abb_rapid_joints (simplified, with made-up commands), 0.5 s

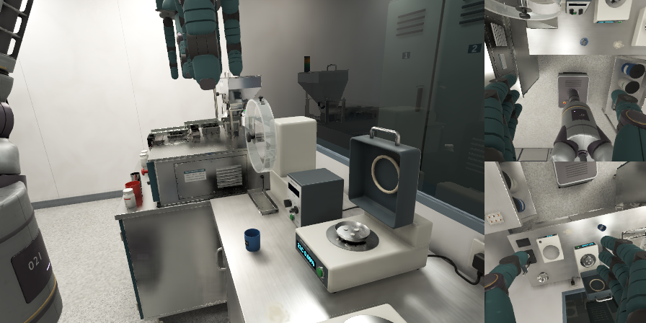R joints -9 15 -9 80 -15 83 -77, 657 -314 562, 4 5 -100, 19 98 6, 159, tips 0 -99 232, 37 88 234, 0 88 234, -37 88 234. L joints -23 19 -5 82 -18 86 111, 639 134 566, 0 0 -100, 0 -100 0, 202, tips 0 120 232, 37 -117 234, 0 -117 234, -37 -117 234. Torso joints 228. Camera 601 -747 543, 20 93 -30, 97 -23 -6
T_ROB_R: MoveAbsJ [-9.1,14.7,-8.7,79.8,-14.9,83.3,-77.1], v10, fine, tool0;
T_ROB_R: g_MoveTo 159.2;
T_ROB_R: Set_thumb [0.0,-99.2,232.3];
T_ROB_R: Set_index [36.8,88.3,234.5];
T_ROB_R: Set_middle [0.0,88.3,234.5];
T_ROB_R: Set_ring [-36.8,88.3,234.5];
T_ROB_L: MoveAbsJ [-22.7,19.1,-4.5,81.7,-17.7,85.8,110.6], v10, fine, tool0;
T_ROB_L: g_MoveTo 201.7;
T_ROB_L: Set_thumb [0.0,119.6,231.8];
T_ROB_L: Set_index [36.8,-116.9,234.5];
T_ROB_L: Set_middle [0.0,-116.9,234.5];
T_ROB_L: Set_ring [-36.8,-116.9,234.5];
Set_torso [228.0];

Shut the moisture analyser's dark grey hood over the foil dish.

T_ROB_R: MoveAbsJ [-9.6,25.4,-8.8,68.5,-11.2,78.6,-65.1], v300, fine, tool0;
T_ROB_R: g_MoveTo 122.1;
T_ROB_R: Set_thumb [0.0,-81.9,232.3];
T_ROB_R: Set_index [36.9,65.5,234.4];
T_ROB_R: Set_middle [0.0,65.5,234.4];
T_ROB_R: Set_ring [-36.9,65.5,234.4];
T_ROB_L: MoveAbsJ [-22.7,19.1,-4.5,81.6,-17.6,86.0,110.6], v10, fine, tool0;
